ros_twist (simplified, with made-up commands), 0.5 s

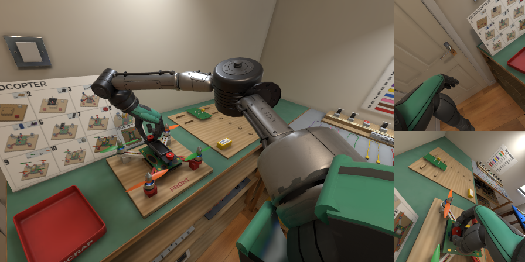R 564 -316 966, -1 1 -100, -31 -95 0, 16, tips 16 31 124, 24 62 125, 6 63 125, -10 40 61, -21 40 55. L 432 287 1086, 1 0 -100, -100 1 -1, 96, tips 15 12 123, 21 -106 124, 4 -106 125, -13 -107 122, -28 -104 102. Base. Head -46 26. Camera 128 -65 1303, 56 -64 -52, -71 -70 10

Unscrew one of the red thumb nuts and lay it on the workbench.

right_twist: {linear: {x: -0.001, y: -0.001, z: 0.000}, angular: {x: 0.02, y: -0.02, z: 1.56}}
right_gripper: {position: 0.001}
right_thumb: {thumb_x: -0.001, thumb_y: 0.002, thumb_z: -0.001}
right_index: {index_x: 0.000, index_y: 0.000, index_z: 0.000}
right_middle: {middle_x: 0.000, middle_y: 0.000, middle_z: 0.000}
right_ring: {ring_x: 0.000, ring_y: 0.002, ring_z: -0.008}
right_little: {little_x: -0.001, little_y: 0.002, little_z: -0.007}
left_twist: {linear: {x: 0.000, y: 0.000, z: 0.000}, angular: {x: 0.00, y: 0.00, z: 0.00}}
left_gripper: {position: 0.096}
left_thumb: {thumb_x: 0.000, thumb_y: 0.000, thumb_z: 0.000}
left_index: {index_x: 0.000, index_y: 0.000, index_z: 0.000}
left_middle: {middle_x: 0.000, middle_y: 0.000, middle_z: 0.000}
left_ring: {ring_x: 0.000, ring_y: 0.000, ring_z: 0.000}
left_little: {little_x: 0.000, little_y: 0.000, little_z: 0.000}
cmd_vel: {linear: {x: 0.000, y: 0.000}, angular: {z: 0.000}}
head: {pan: 0.00, tilt: 0.00}
